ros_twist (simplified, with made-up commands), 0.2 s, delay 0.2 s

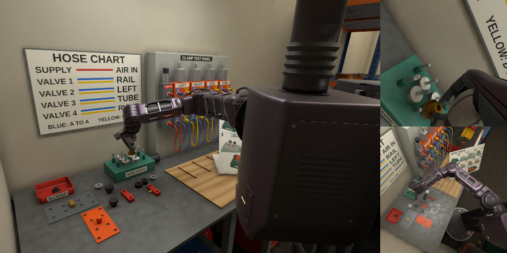R 480 -496 124, -22 -22 -95, 74 -68 -1, 6, tips 13 25 104, 13 51 105, 6 37 57, -9 34 51, -18 34 46. Base. Camera 203 325 497, 4 -95 -30, -100 -5 4

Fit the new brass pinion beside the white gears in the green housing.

twist: {linear: {x: 0.002, y: -0.001, z: -0.037}, angular: {x: 0.00, y: 0.00, z: 0.00}}
gripper: {position: 0.000}
thumb: {thumb_x: 0.000, thumb_y: 0.000, thumb_z: 0.000}
index: {index_x: 0.000, index_y: 0.000, index_z: 0.000}
middle: {middle_x: 0.000, middle_y: 0.006, middle_z: -0.007}
ring: {ring_x: 0.000, ring_y: 0.000, ring_z: 0.000}
little: {little_x: 0.000, little_y: 0.000, little_z: 0.000}
cmd_vel: {linear: {x: 0.000, y: 0.000}, angular: {z: 0.00}}
